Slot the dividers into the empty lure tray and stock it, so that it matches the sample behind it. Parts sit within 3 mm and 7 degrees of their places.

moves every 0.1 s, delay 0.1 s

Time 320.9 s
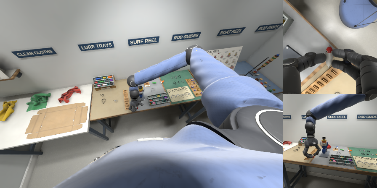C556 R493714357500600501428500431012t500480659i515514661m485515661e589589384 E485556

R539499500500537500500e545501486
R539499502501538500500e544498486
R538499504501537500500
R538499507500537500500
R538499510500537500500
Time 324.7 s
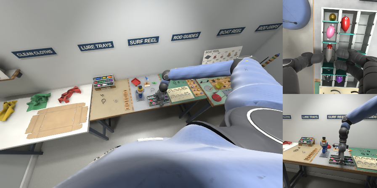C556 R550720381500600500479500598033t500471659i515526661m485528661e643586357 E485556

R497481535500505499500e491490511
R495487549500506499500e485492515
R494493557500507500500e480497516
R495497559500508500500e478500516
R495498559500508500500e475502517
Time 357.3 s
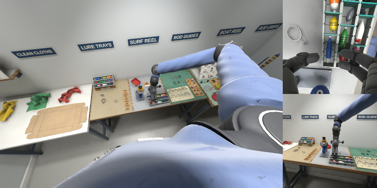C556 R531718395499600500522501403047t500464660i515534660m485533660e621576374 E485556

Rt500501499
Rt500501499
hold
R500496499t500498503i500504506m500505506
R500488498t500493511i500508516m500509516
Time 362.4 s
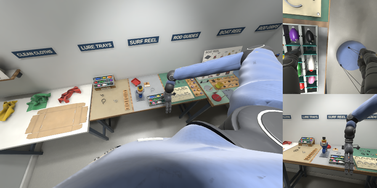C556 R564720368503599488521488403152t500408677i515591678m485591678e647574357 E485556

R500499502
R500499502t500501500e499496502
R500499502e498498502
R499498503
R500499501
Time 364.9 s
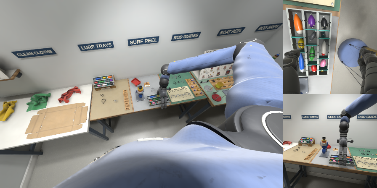C556 R552711377503599488521487403152t500408677i515591678m485591678e637570366 E485556

hold
hold
R499499499
hold
hold
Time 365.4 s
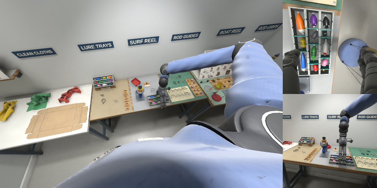C556 R551711377503599488521488403152t500408677i515591678m485591678e637570366 E485556

hold
R501500498
R503501498
R503502498
R503502498
R503501498
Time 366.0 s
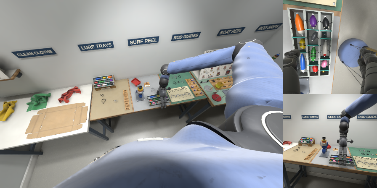C556 R552712377503599488521488403152t500408677i515591678m485591678e638571365 E485556

R503501498
R503502498
R503502498
R503502497
R503502497500500501500
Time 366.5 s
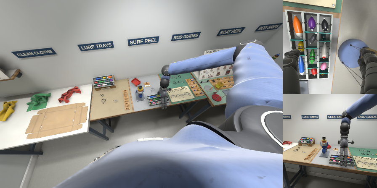C556 R554714377503599488521488403152t500408677i515591678m485591678e639571364 E485556

R503501498
R503502498
R501505499
R500508499
R499507499
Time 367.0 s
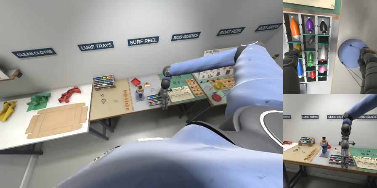C556 R556717376502599488522488403152t500408677i515591678m485591678e640573363 E485556

R499504499
hold
hold
R500499500t500501500
R499499503
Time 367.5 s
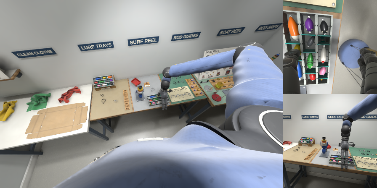C556 R556719376502599488522488403152t500408677i515591678m485591678e640574363 E485556

R498499504
R498499504
R499499504
R499499504
R498499503
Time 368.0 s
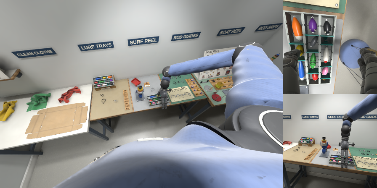C556 R555718379502599489522488403152t500408677i515591678m485591678e639574364 E485556

R498499503
hold
R499498500t500499499
R499495499t500498499
R498491497
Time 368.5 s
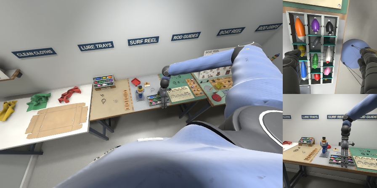C556 R555718380502599488522488403152t500409677i515591678m485591678e638573364 E485556

R493485493e499493502
R489481490
R490485492
R494492495
hold
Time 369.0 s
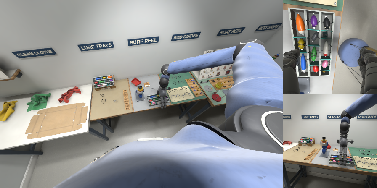C556 R551712377502599488522488403152t500408676i515591678m485591678e638570365 E485556

R499498499
hold
hold
R490499492
R479499485
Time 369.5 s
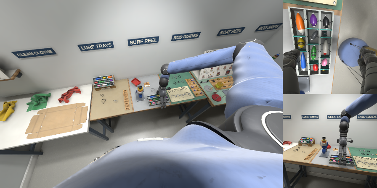C556 R550711376502599488522488403152t500408676i515591678m485591678e637571366 E485556

R471499480
R468499477e478507513
R469499477500500499500
R472498480
R477499484
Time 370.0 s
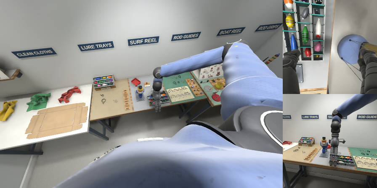C556 R534711365503599488521488403152t500408676i515591678m485591678e625575373 E485556

R483499487
R489499492
R495499496
R498499498
hold
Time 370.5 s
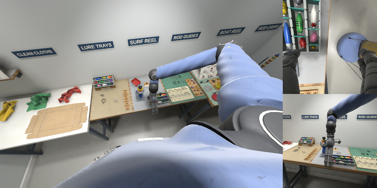C556 R529712362503599488521488403152t500408676i515591678m485591678e621577375 E485556

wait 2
R501500499
R502501498
R503501498
R503501498
R503502498
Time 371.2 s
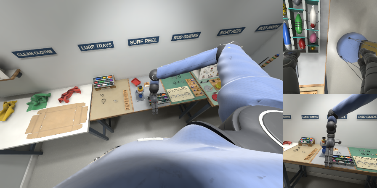C556 R530712362503599488521488403152t500408676i515591678m485591678e622577374 E485556

R503502498
R503502498
R503502499
R503502499
R503501498
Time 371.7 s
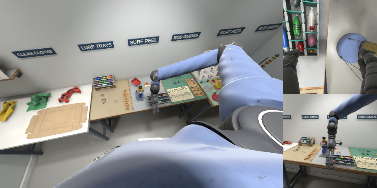C556 R532714361503599488521488403152t500408676i515591678m485591678e623578373 E485556

R503501498
R503502498
R502505499
R500508499
R499507499
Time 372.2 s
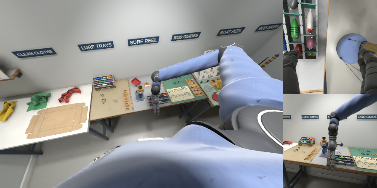C556 R534717361503599488521487403152t500408676i515591678m485591678e624580372 E485556

R499505499
hold
hold
R499499500t500500501
R498499502e498497502
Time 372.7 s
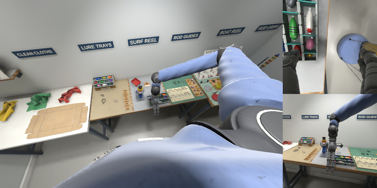C556 R534719362503599488521488403152t500408676i515591678m485591678e624580372 E485556

R497499504
R497499504t500501500
R498499503
R498499503499500500500
R497499503t500501500
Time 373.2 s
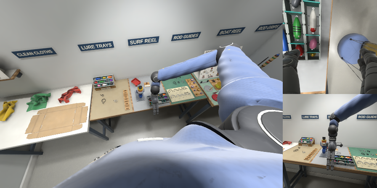C556 R533718364503599489521488403152t500408676i515591678m485591678e623579373 E485556

R497499503
hold
R499498500
R499496499
R499492498
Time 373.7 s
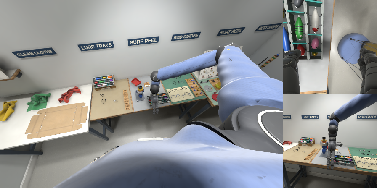C556 R532718365503599488521488403152t500409677i515591678m485591678e622579373 E485556

R494485494t500499500
R490481490
R491485491
R495492495
R498497498
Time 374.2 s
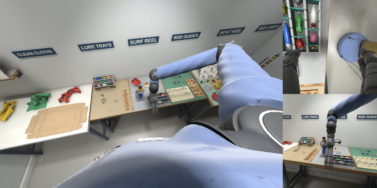C556 R529711362503599488521488403152t500408677i515591678m485591678e621577375 E485556

hold
hold
R496499511498500499500t500508500i500492500m500491500
R494500522495501499500t500512500i500488500m500488500
R493500524494501499500i500489500m500488500
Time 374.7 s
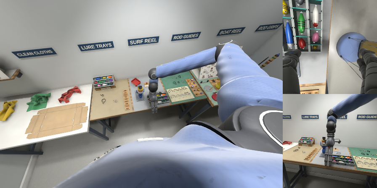C556 R528712367503599484521484404145t500415677i515583679m485583679e619577376 E485556

R494500521495500499500t500509499i500490499m500489499e488496507
R497499513t500507500i500489500m500489500
R498498506t500506500i500489500m500489500
Rt500506500i500489500m500488500
Rt500507500i500489500m500488500
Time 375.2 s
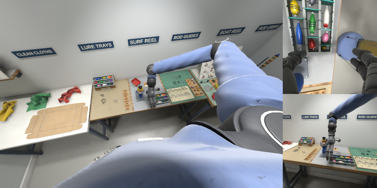C556 R527712373504598480521479404117t500427677i515567678m485566678e615575378 E485556

Rt500507500i500489500m500488500
Rt500508500i500489500m500488500
Rt500508500i500489500m500488500
Rt500509500i500488499m500490499
Rt500509500i500495500m500495500
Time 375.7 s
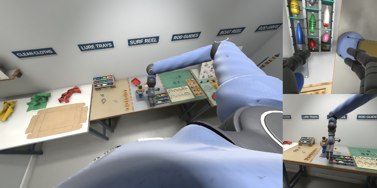C556 R527712373504598480521479404089t500438677i515551678m485549678e615575378 E485556

Rt500510500i500495499m500497499
Rt500509500
Rt500509498
Rt500506499i500492499m500493499
Rt500503500i500499500m500500499
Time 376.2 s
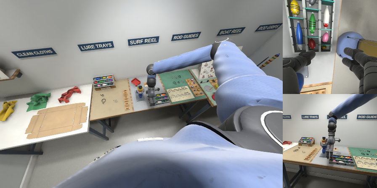C556 R527712373504598480521479404070t500452676i515545677m485545677e615575378 E485556

Rt500501500m500501500
Rt500501499i500503500m500503500
hold
Rt500500499
R501500499500499500500
R502501500501498500500
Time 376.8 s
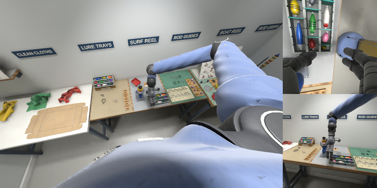C556 R527712373504598480521479404070t500453675i515545677m485545677e615575378 E485556

R503502501501497500500
R503502501501497500500
R503502501502497500500
R503502501502497500500
R503502501502497500500
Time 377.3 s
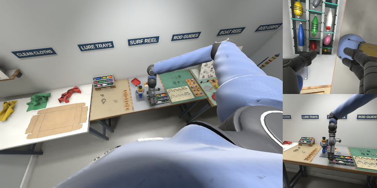C556 R529714374505598483527482405070t500453675i515545677m485545677e616576377 E485556

R503501501502497500500
R503501501502497500500
R504502501501497500500
R504502501501497500500
R503502501502497501500
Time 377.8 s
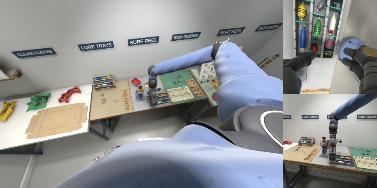C556 R531716376506599485532484407070t500453675i515545677m485545677e617576377 E485556

R502504501
R501507500501499500500
R499508499
R499505499
R499503499
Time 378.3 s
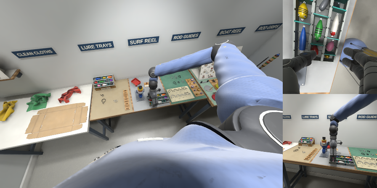C556 R532719376506599487534486407070t500453675i515545677m485545677e617578376 E485556

R500502497
R499500496500503500500
R497500496500507500500
R495500496500510500500
R495500496499511500500
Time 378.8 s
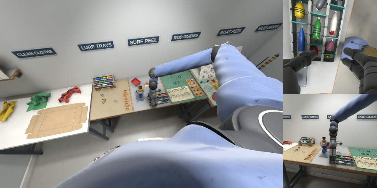C556 R531720375504599487526486404070t500453675i515545677m485545677e617579376 E485556

R496500497499508500500
hold
R499497499t500501501
R499494499
R495488497
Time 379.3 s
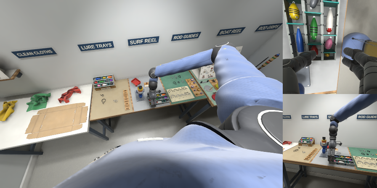C556 R530719375503599486519486403070t500453675i515545677m485545677e618579375 E485556

R491482494e496491504
R490483493
R494489494
R497494497t500500499
hold
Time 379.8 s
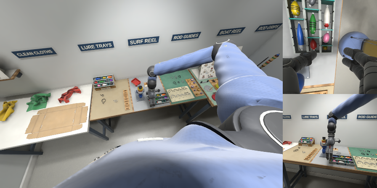C556 R527713373503599486519486403069t500453676i515545677m485545677e617576377 E485556

hold
hold
R501500500
R503501501
R505501501499500500500
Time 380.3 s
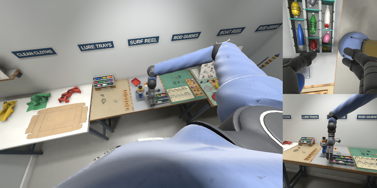C556 R527714373503599486519485403069t500453675i515545677m485545677e617576377 E485556

R505501502
R504501502499499499500
R504501502499499499500
R504501502499499500500
R504501501
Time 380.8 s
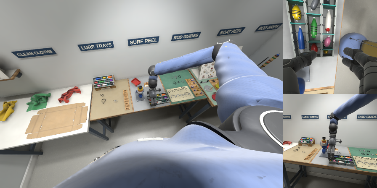C556 R530715375504599484520483404069t500453675i515545677m485545677e618577376 E485556

R504501501499500500500
R504501502
R504501502499499499500
R504502502
R502505501
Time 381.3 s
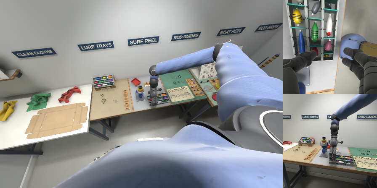C556 R533716376505598482521481404069t500453675i515545677m485545677e618577376 E485556

R500508499500500500500
R499507498
R500504499
R500501499
hold
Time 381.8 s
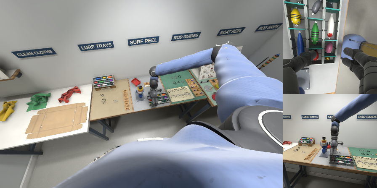C556 R533720376505598482521481404069t500453675i515545677m485545677e618579376 E485556

R500499498
R500500497
hold
R500499497
hold
hold
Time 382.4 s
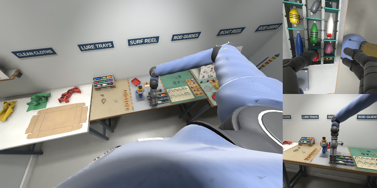C556 R533720376505598482521481404069t500453675i515545677m485545677e618579375 E485556

R499496500
R497491500
R488484495
R480480490e490492507
R483484491
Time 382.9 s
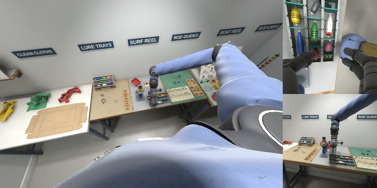C556 R530716374504598482521481404069t500453675i515545677m485545677e616577377 E485556

R491491495
R497496497
hold
hold
hold
